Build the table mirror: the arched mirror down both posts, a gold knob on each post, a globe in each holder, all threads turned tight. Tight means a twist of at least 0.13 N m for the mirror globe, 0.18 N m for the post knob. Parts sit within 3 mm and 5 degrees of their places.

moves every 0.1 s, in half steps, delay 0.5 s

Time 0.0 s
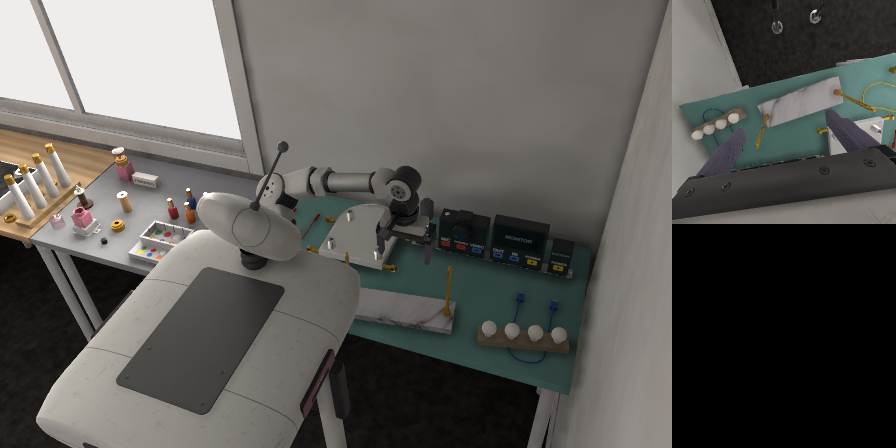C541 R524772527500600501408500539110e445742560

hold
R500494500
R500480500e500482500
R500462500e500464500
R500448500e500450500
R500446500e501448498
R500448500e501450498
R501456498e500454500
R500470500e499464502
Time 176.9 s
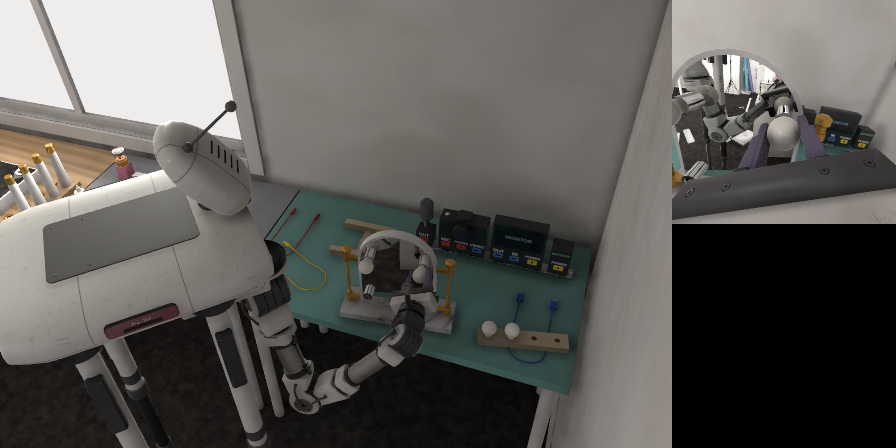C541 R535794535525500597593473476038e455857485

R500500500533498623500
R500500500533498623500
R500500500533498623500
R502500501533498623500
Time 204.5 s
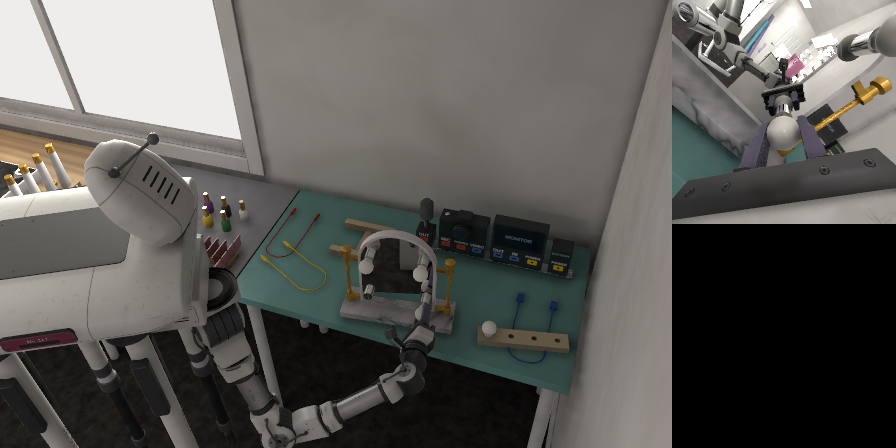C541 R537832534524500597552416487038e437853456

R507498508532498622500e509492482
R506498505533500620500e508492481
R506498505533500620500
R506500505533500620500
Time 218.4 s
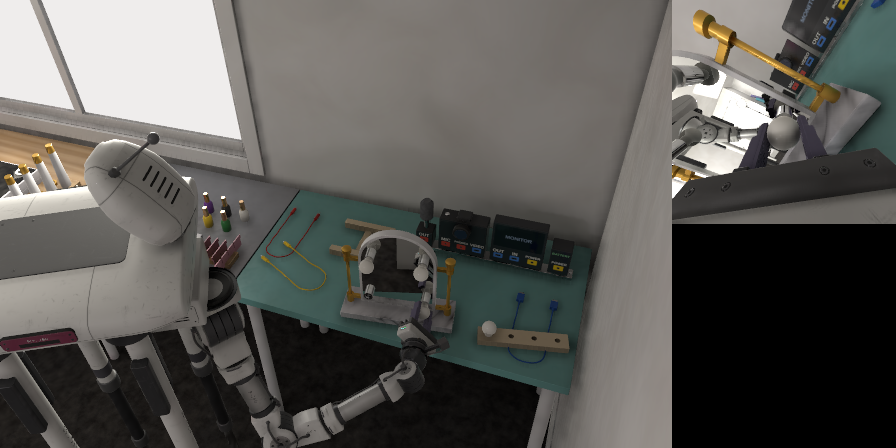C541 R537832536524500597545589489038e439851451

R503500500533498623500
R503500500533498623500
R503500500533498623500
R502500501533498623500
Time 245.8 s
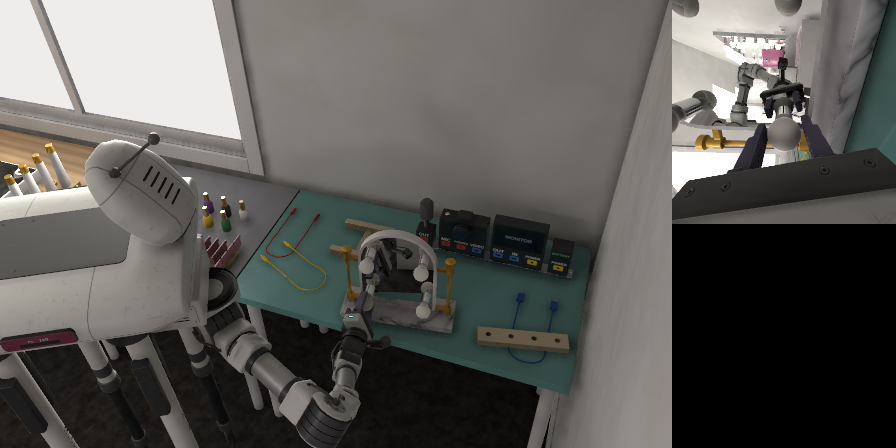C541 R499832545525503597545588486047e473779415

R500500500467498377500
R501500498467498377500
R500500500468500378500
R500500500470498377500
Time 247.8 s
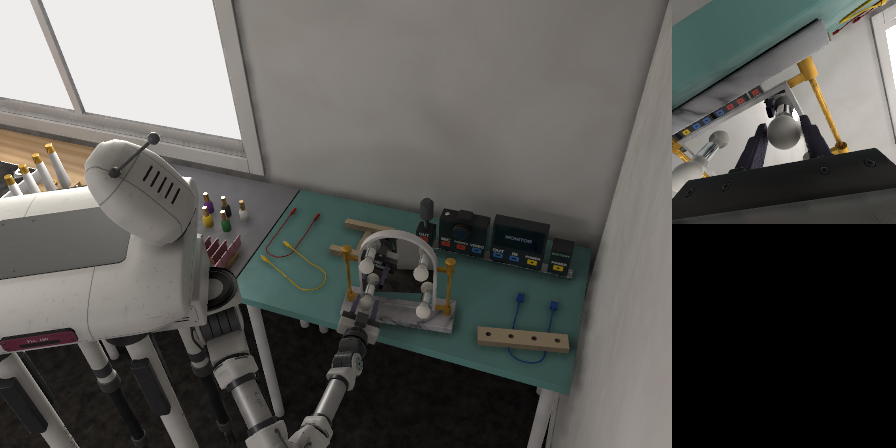C541 R499832545525503597407474525043e449809407

hold
hold
hold
hold
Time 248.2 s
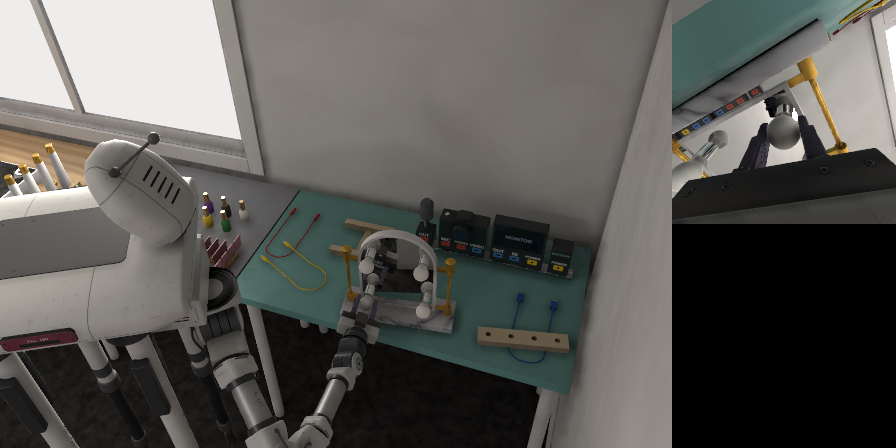C541 R499832545525502597407474525038e449809407

R500500500513500548500
R500500500526500594500
R500500500532500622500
R500500500532502622500
R499500502533502623500
R499500502532502622500
R497498500532500622500
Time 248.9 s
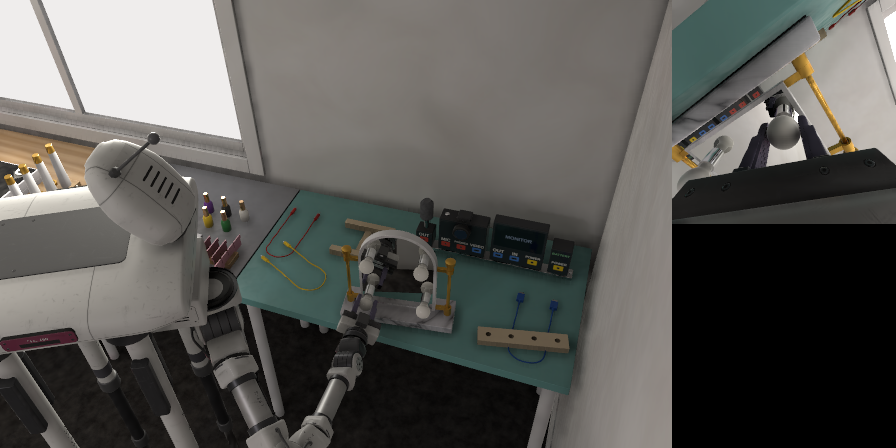C541 R499832545525502597414454524038e449808407

R497498500533500623500
R497498500533500623500
R499496502533500623500
R499496502533500623500
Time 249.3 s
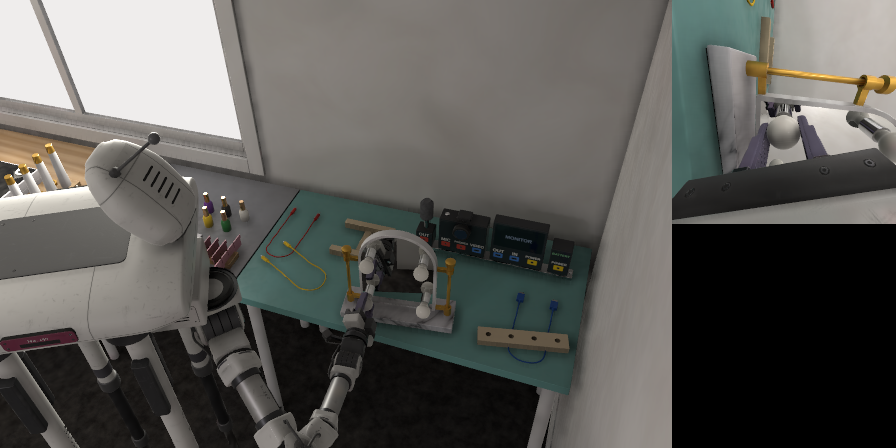C541 R499833545526502597479403508038e456801407

R499496502533502623500
R499496502533502623500
R499496502535502621500
R499496502535502621500
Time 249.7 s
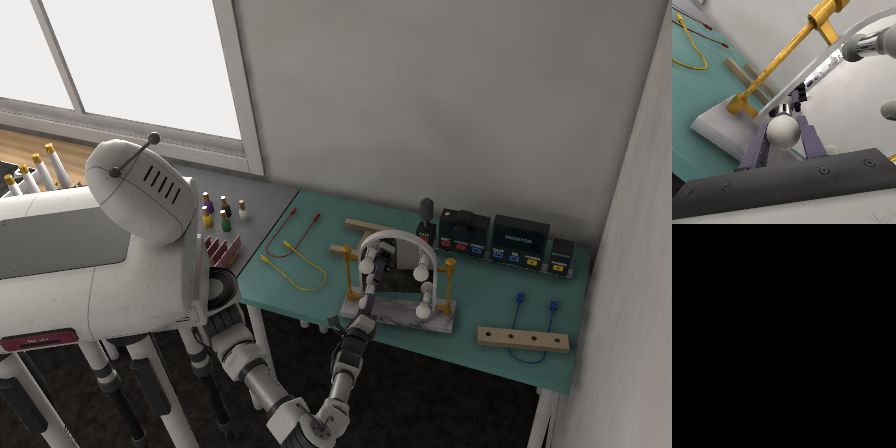C541 R499833545525503597559420487038e465789410

R502496501533502623500
R502496501533502623500
R502496501532502622500
R503496500532502622500
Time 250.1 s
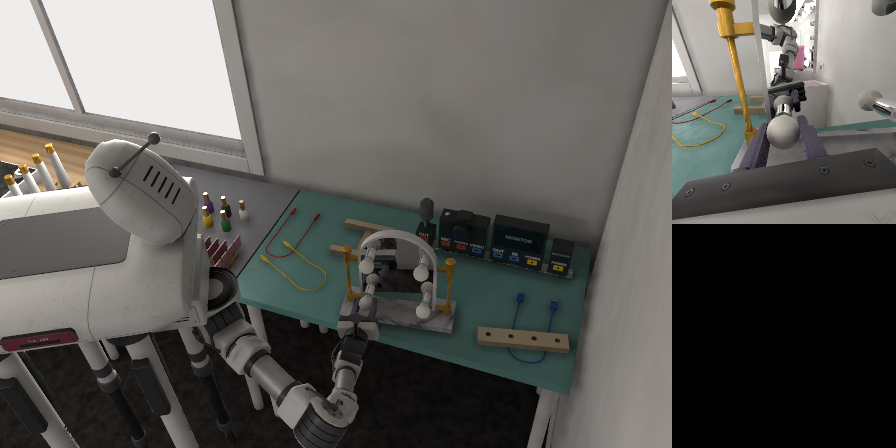C541 R499833545525503597597495475038e472780414

R503498500532502624500
R503498500532502624500
R503498500532502624500
R504500501530502623500e491514493
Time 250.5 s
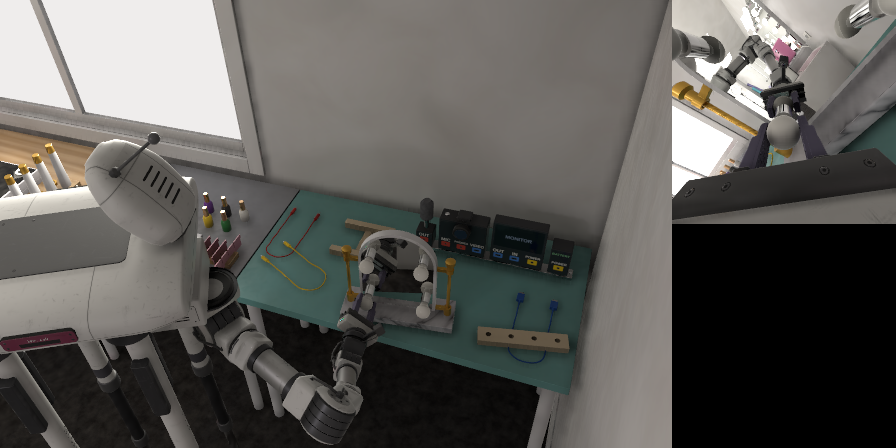C541 R498833545525502597558580483038e477775418

R503500500529502615510
R503500500519502576509
R503502500
R503502500501500506500
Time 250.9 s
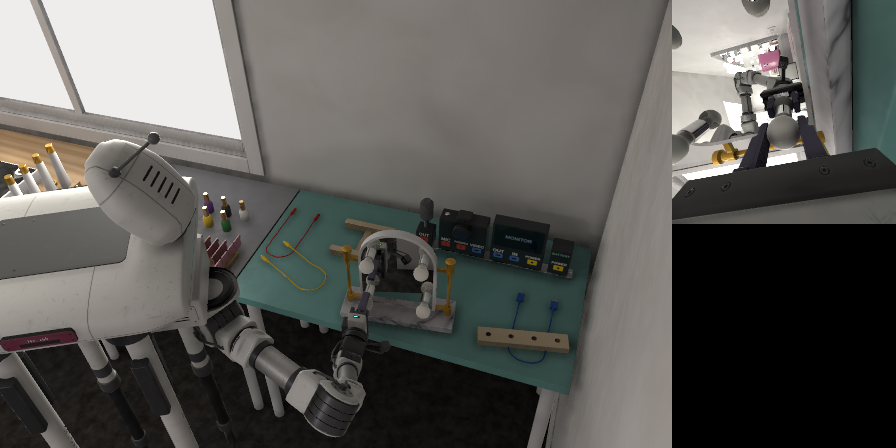C541 R498832545525502597488599501038e479773420

R500502500498500493500
R500502500487500455500
R500502500476500410500
R501500498467500383500
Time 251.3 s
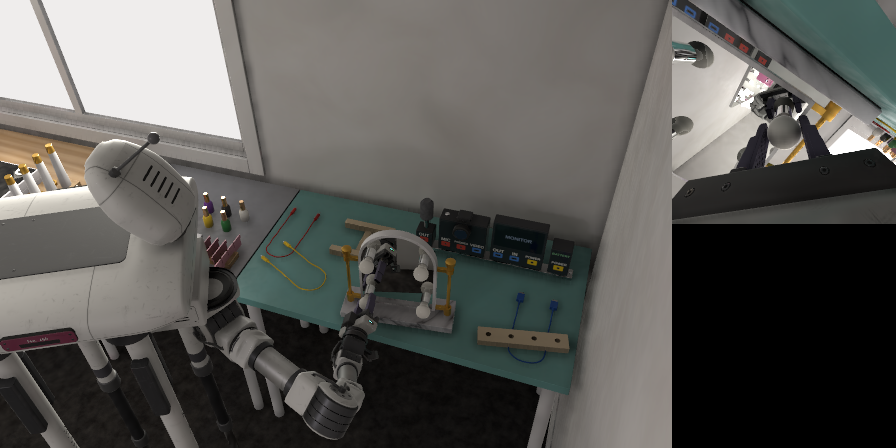C541 R499832545525502597431571516047e478774419

R500500500467500377500
R498498499467498377500
R498500499467498377500
R500500500468498376500
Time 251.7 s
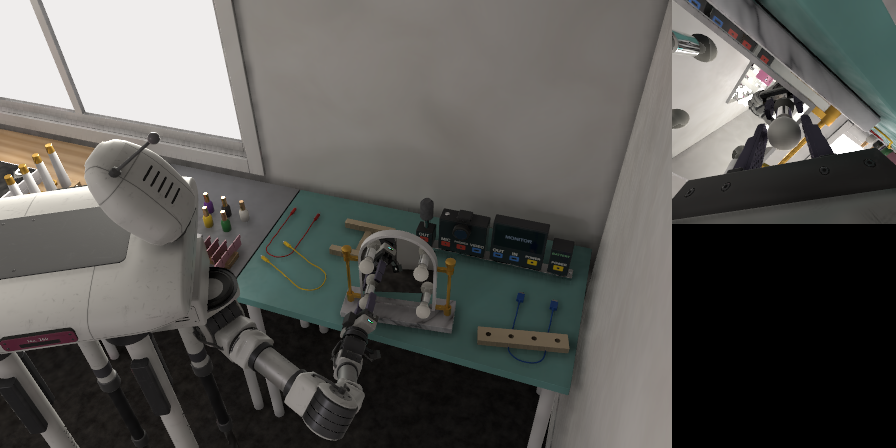C541 R499832545525502597454588510047e477775418

R500500500468498376500e472538481
R500500500467498377500
R500498500468500378500
R500498500467500377500
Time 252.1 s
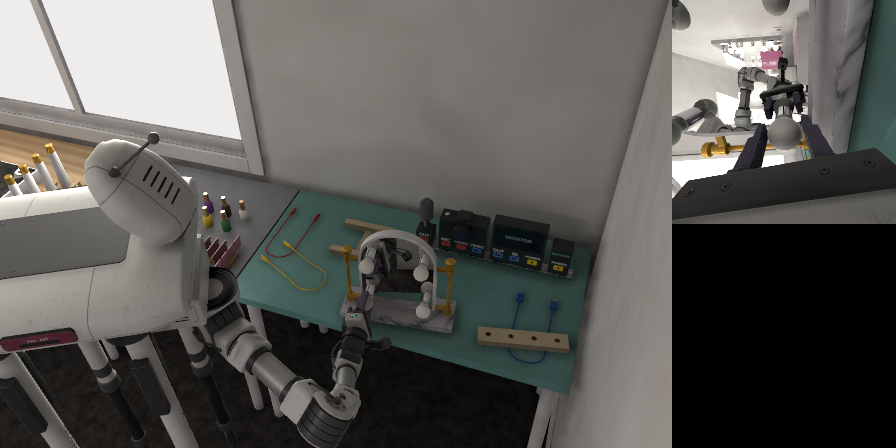C541 R499832545525503597525596491047e475778416

R500500500467500377500
R500500500467498377500e460550486
R500500500467498377500
R501500498468498376500
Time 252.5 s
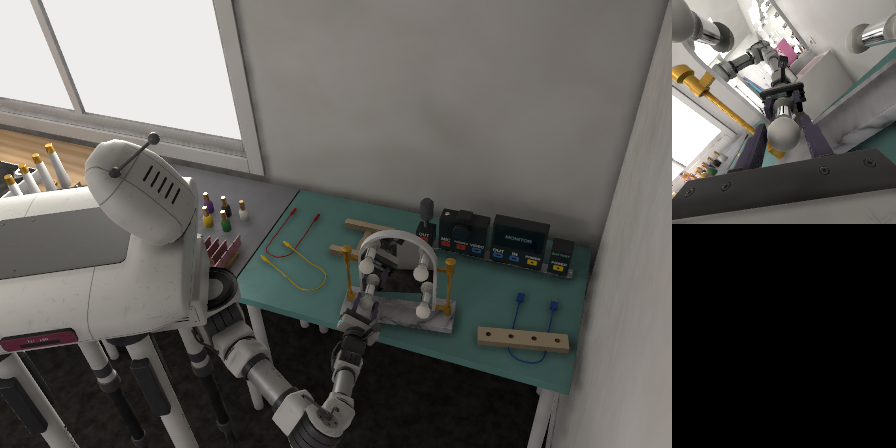C541 R499832545525503597588541476047e470784412

R500500500467498377500
R500500500468498378500
R500498500468498378500
R500500500468498378500
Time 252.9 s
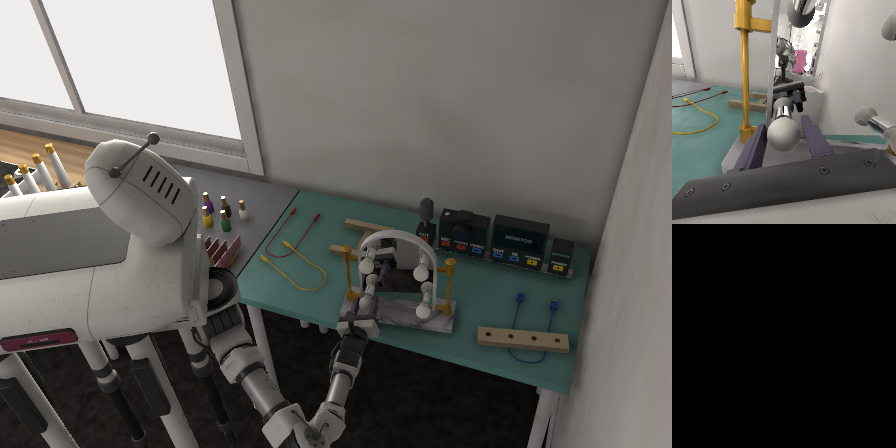C541 R499832545525503597583447480047e460797408

R500500500467500377500e484518500
R500500500467500377500e494506501
R500500500467500377500e501496498
R500500500468498378500
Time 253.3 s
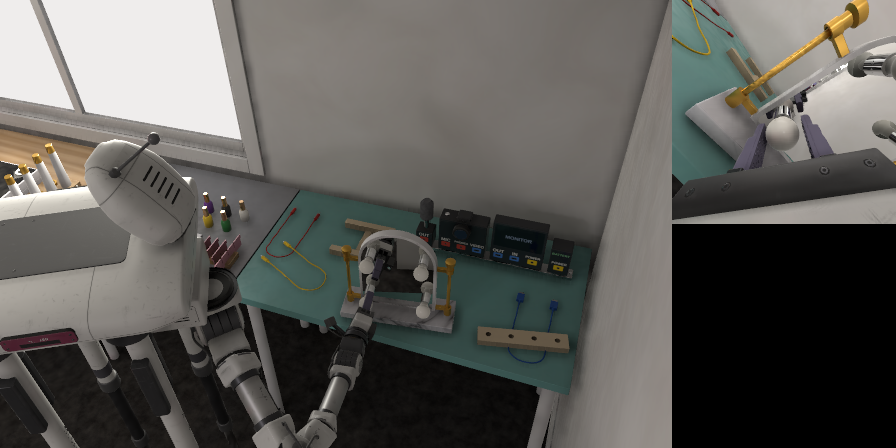C541 R499832545525502597525403496047e454803408

R500500500469498387496e494508501
R500500500480500426500
R500500500492500468500
hold
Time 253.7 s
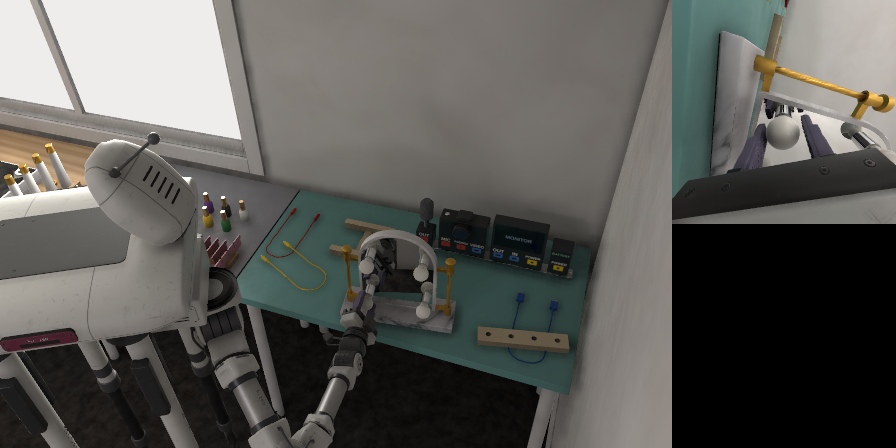C541 R499832545525503597444419517047e451807408

hold
R499500502500500500496
hold
R500500500500500500496
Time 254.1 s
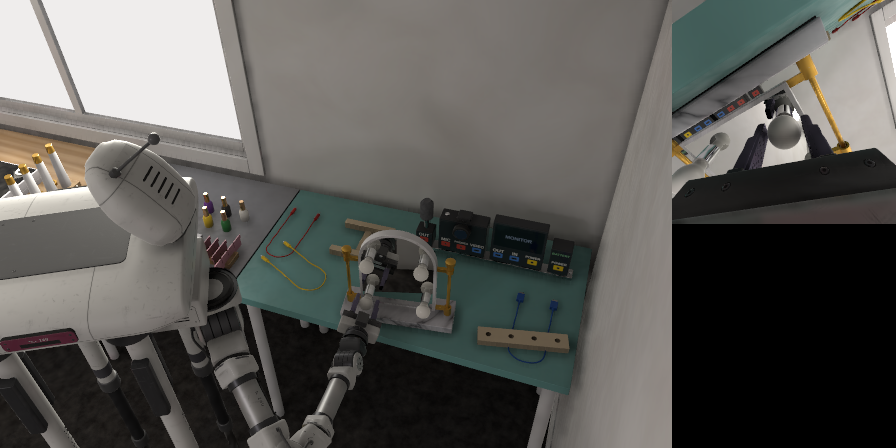C541 R499832545526502597407473525047e450809408

hold
R500500500500500500496
R500500500501500508500
R500500500511500547500
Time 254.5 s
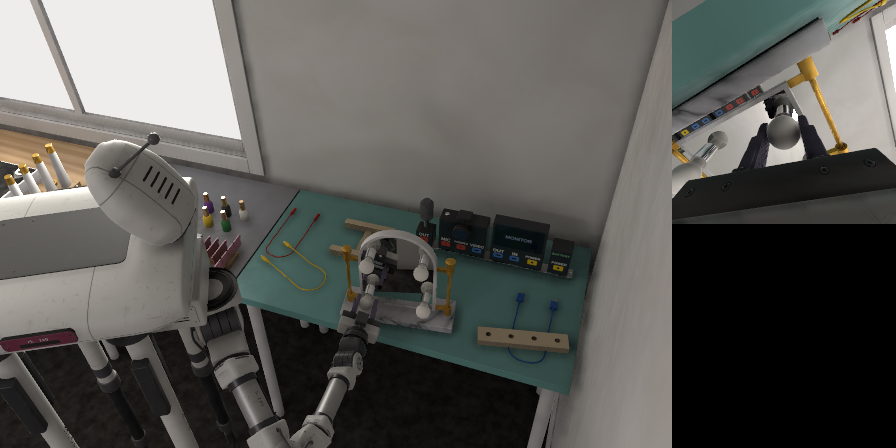C541 R499832545525502597407473525039e450808408

R500500500524500590500
R500500500531502616500
R500500500532502622500
R500500500533502623500
R497500500533502623500
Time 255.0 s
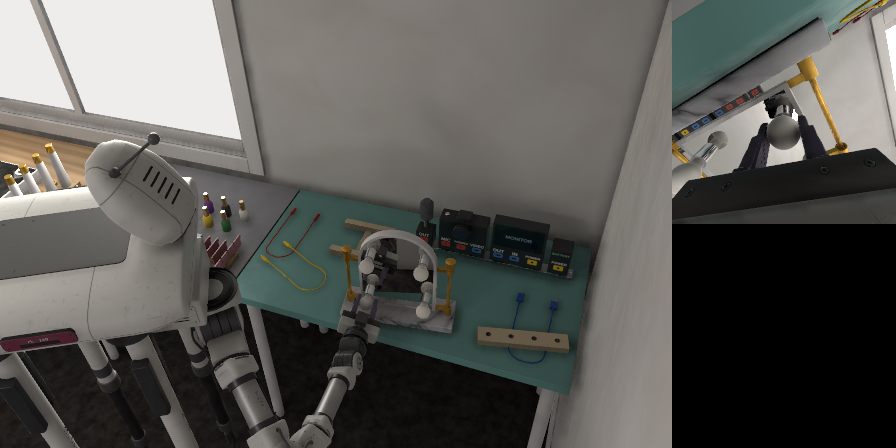C541 R499832545525502597407472525038e450808408

R497498500532500622500
R497498500532500622500
R497498500533500623500
R497498500533500623500
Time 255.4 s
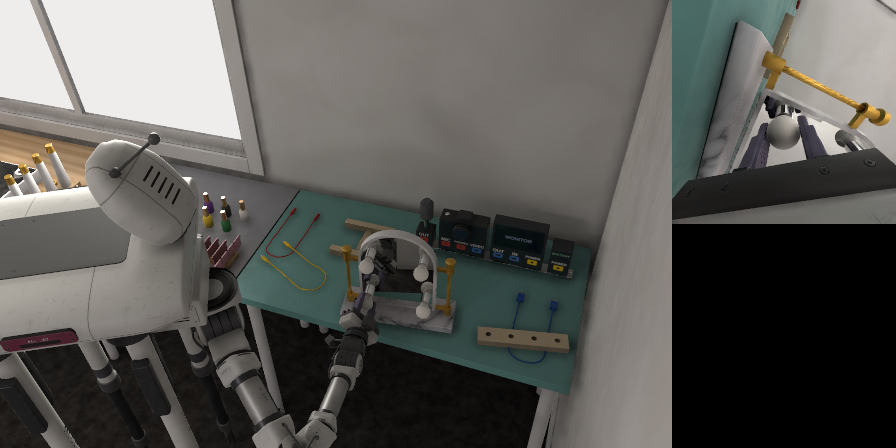C541 R499833545525502597458410513038e457800408

R497496500533500620500
R497496500533502620500
R497496500533502623500
R498496499533502623500
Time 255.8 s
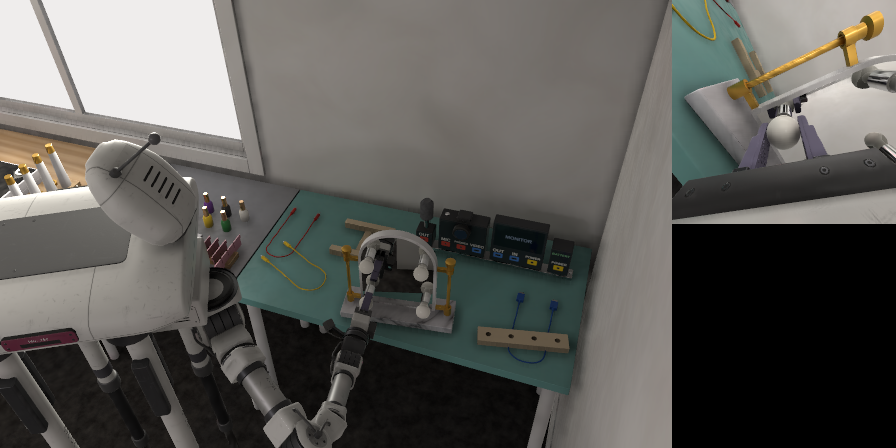C541 R499833545525503597530405495038e464792410

R500496500533502623500
R500496500533502623500
R501496498533502623500
R500500500533502623500
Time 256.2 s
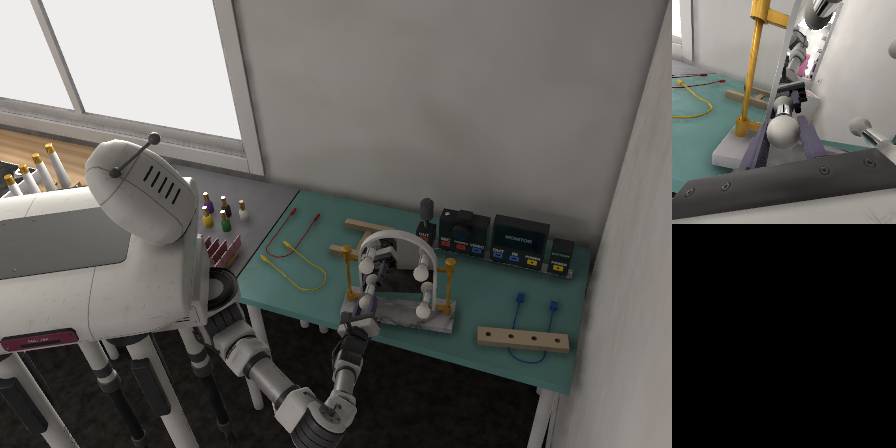C541 R499833546525503597590461478038e472782414

R497502500534502626500
R497502500532502624500
R497502500527502608500
R497500500522502586500
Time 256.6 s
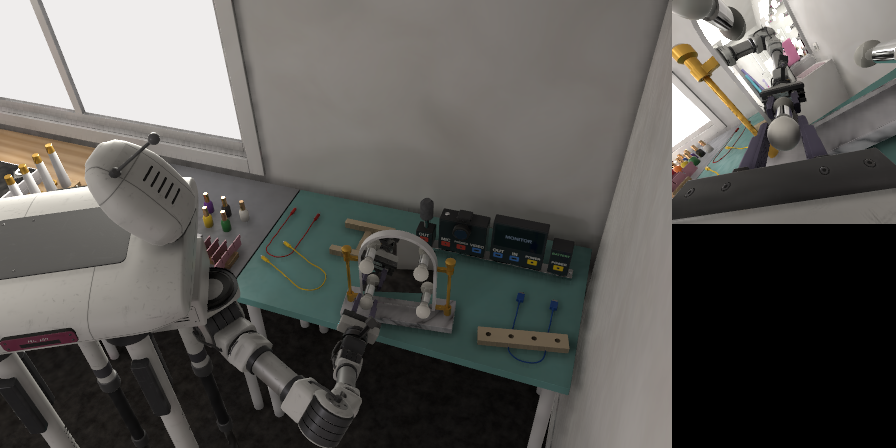C541 R499832546525502597581554478038e476776417

R499500502516500561500
R499500502511500541500
R499500502506500522500
hold
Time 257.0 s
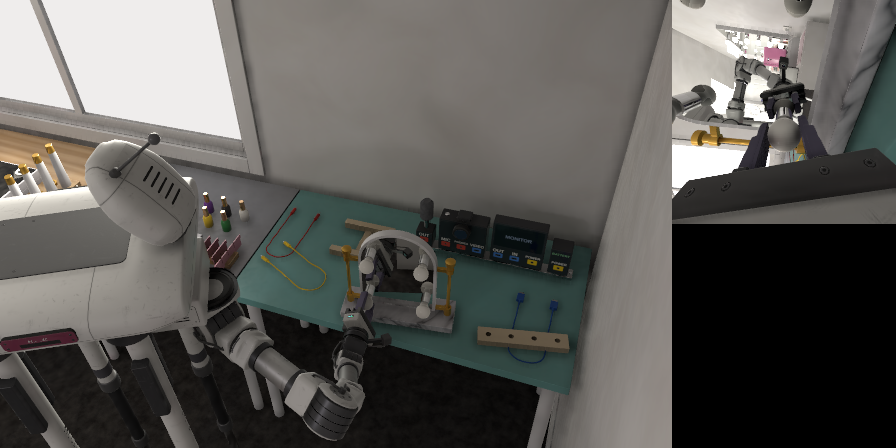C541 R499832545525502597514599494039e478773419

R500500500502500504500
R500500500500500503500
hold
R500500500500500503512
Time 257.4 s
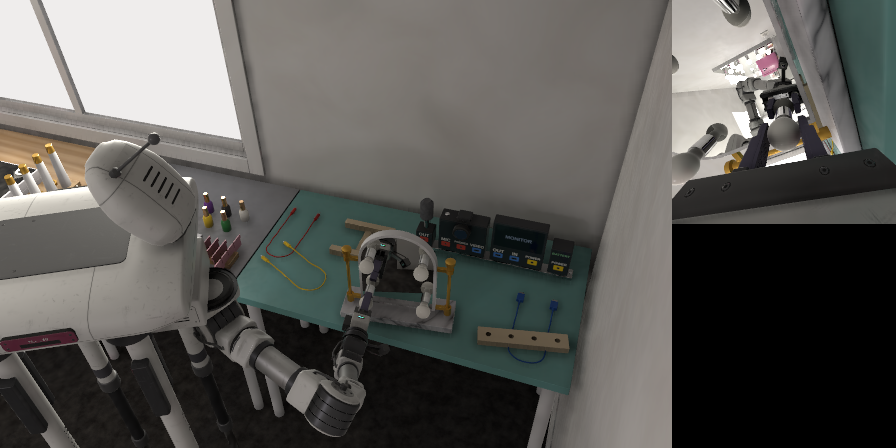C541 R499833546525502597476597504038e479773420

hold
hold
hold
hold
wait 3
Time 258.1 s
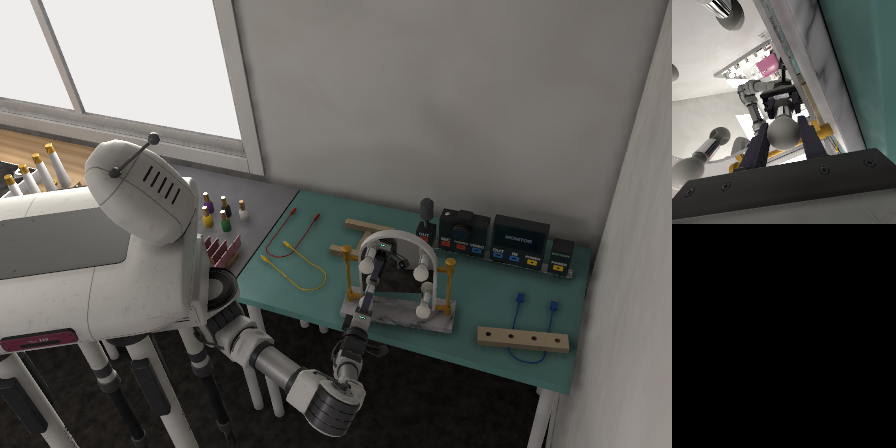C541 R499832546525502597474596505038e479773420

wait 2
R497500488
R490498467e472496471
R484498442500500500530e453492453
R481496424e439484442
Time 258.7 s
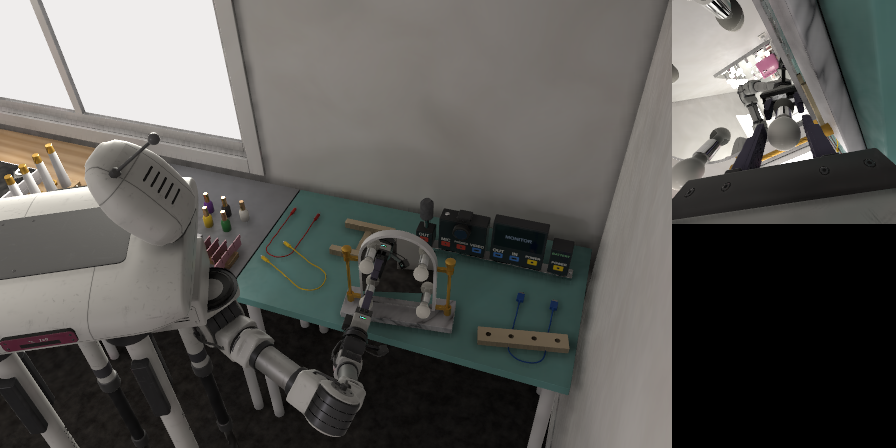C541 R499832546525502597473596505050e479773420

R478498414e436472445
R477498413e431470446
R480498426e435480454
R486498446e443494463
R493498469e463498476
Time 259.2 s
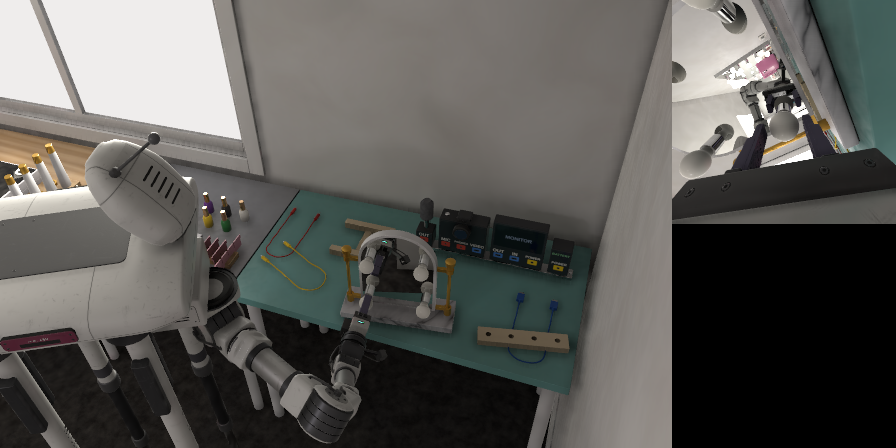C541 R497832540525502597473596505050e474772415

R497502488
hold
R500502500500500497500
R500498500
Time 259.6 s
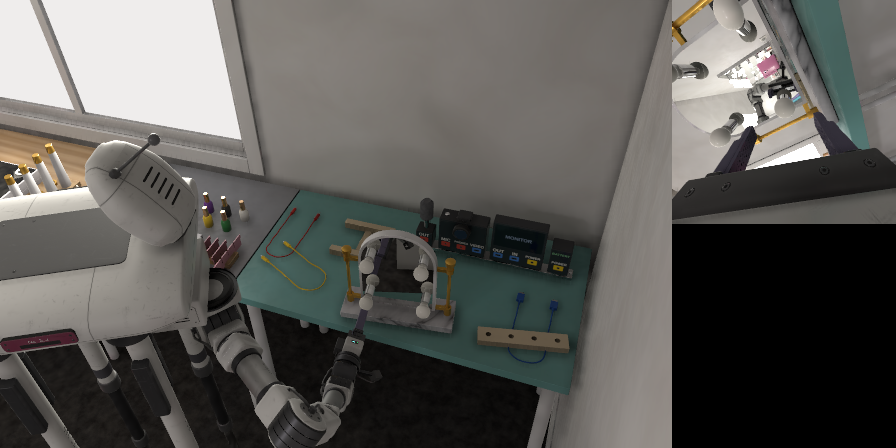C541 R492832522526503597473596505080e458767402

hold
hold
hold
hold
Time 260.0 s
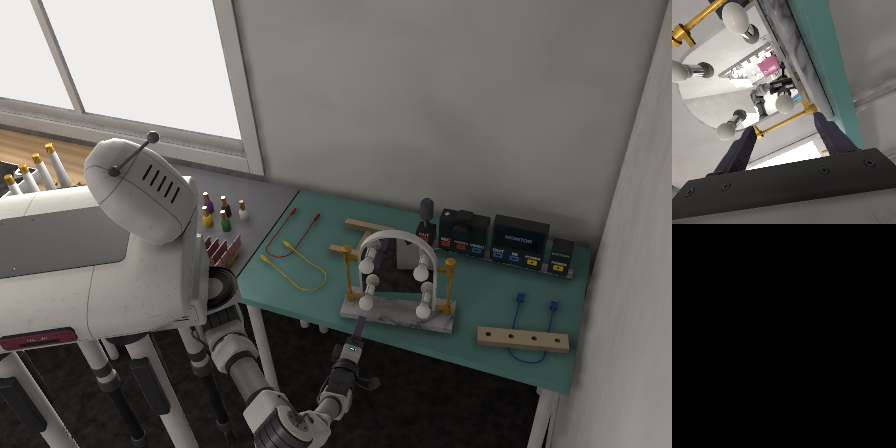C541 R492832519525503597473596505080e456767401

hold
hold
hold
hold
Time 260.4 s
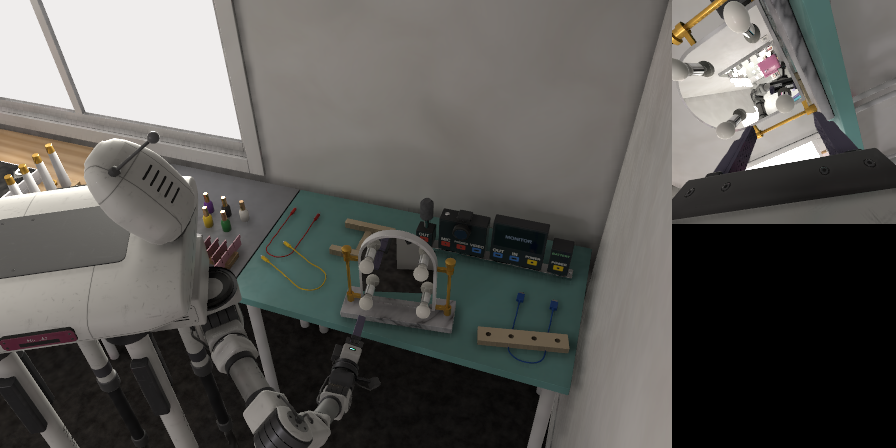C541 R492832519525502597474596504080e456767401

hold
hold
hold
hold
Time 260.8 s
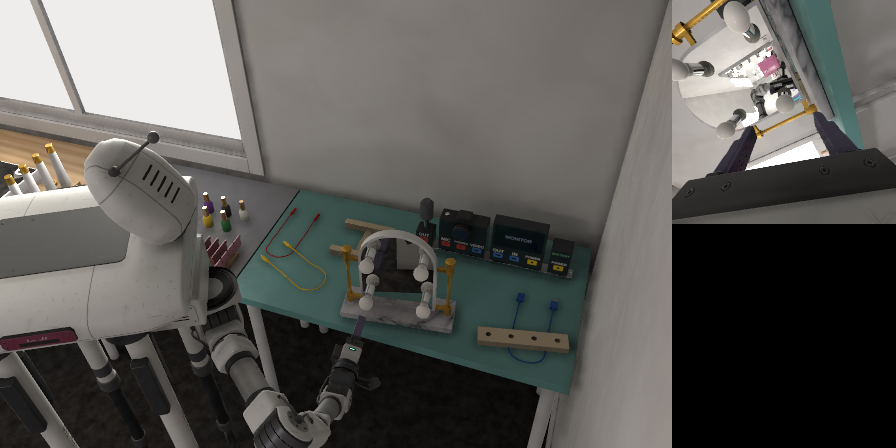C541 R492832519525502597474596504080e456767401

hold
hold
hold
hold
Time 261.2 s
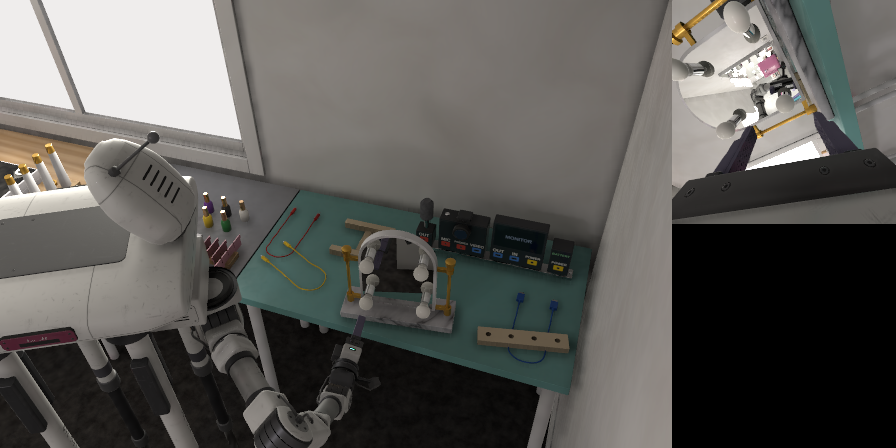C541 R492832519525502597474596504080e456767401

done
